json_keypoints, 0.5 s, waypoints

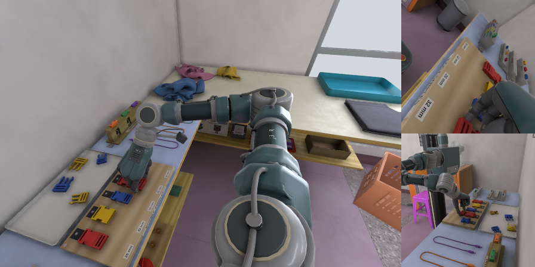R 410 -269 31, 20 5 -98, -21 98 0, 24, tips 15 19 124, 15 69 125, 7 45 64, -10 42 57, -22 41 52. Camera 92 -80 509, 36 -67 -65, -88 -47 0
{"arm": {"points": [386.8, -274.6, 148.8, 415.1, -290.4, 31.2, 405.8, -247.7, 31.4], "thumb": [14.6, 18.5, 124.1], "index": [14.6, 69.4, 125.4], "middle": [6.7, 44.9, 63.7], "ring": [-10.2, 42.3, 56.9], "little": [-22.2, 41.3, 51.9]}}

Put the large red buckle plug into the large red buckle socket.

{"arm": {"points": [398.1, -271.7, 149.1, 425.8, -280.4, 31.8, 419.8, -252.7, 31.8], "thumb": [14.3, 26.4, 123.2], "index": [15.9, 61.3, 123.3], "middle": [6.7, 44.9, 63.8], "ring": [-10.3, 42.3, 56.8], "little": [-21.8, 41.3, 52.1]}}
